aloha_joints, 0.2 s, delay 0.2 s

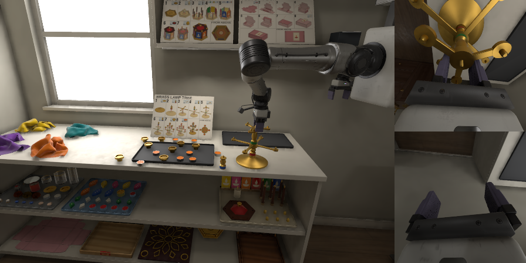R joints 75 40 -82 116 79 -94 75, 453 -149 306, 0 0 -100, 1 100 0, 94. L joints 8 93 -44 128 69 -60 -63, 287 446 196, 0 0 -100, 97 -26 0, 41. Torso joints 580. Base. Camera -707 966 570, 92 -19 -35, -19 -98 1
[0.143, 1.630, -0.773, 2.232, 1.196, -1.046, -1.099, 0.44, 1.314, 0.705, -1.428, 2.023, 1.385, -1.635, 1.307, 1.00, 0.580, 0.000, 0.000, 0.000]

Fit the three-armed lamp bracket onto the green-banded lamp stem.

[0.143, 1.630, -0.773, 2.232, 1.196, -1.046, -1.099, 0.71, 1.314, 0.705, -1.428, 2.023, 1.385, -1.635, 1.307, 1.00, 0.580, 0.000, 0.000, 0.000]
